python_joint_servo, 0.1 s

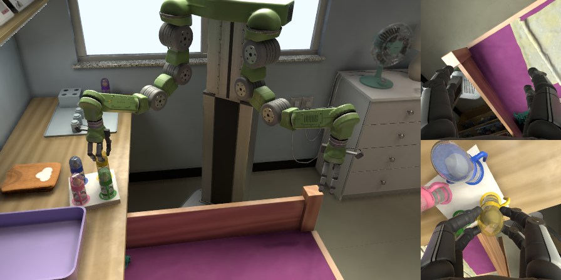R joints 13 -1 51 63 120 148 -93, 513 -301 135, 0 0 -100, -94 -33 0, 28, tips 20 -22 145, 18 23 145, -18 22 145, -18 -22 145. L joints 65 -15 76 56 109 160 -129, 253 569 194, 0 0 -100, 99 13 0, 126, tips 18 74 147, 18 -74 147, -18 -74 147, -18 74 147. Torso joints 725. Base. Camera 1335 629 977, -75 -38 -54, -47 88 3
right.servo_j([0.235, -0.024, 0.898, 1.093, 2.091, 2.579, -1.622])
right.gripper.move(0.028)
right.move_thumb(0.020, -0.022, 0.145)
right.move_index(0.018, 0.023, 0.145)
right.move_middle(-0.018, 0.022, 0.145)
right.move_ring(-0.018, -0.022, 0.145)
left.servo_j([1.137, -0.264, 1.326, 0.985, 1.903, 2.800, -2.246])
left.gripper.move(0.126)
left.move_thumb(0.018, 0.074, 0.147)
left.move_index(0.018, -0.074, 0.147)
left.move_middle(-0.018, -0.074, 0.147)
left.move_ring(-0.018, 0.074, 0.147)
torso.move(0.725)
base.move(0.000, 0.000, 0.000)

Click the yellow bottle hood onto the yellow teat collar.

right.servo_j([0.235, -0.023, 0.894, 1.095, 2.095, 2.575, -1.619])
right.gripper.move(0.013)
right.move_thumb(0.019, 0.000, 0.137)
right.move_index(0.018, -0.010, 0.131)
right.move_middle(-0.018, -0.010, 0.131)
right.move_ring(-0.018, 0.009, 0.131)
left.servo_j([1.138, -0.264, 1.325, 0.986, 1.904, 2.799, -2.245])
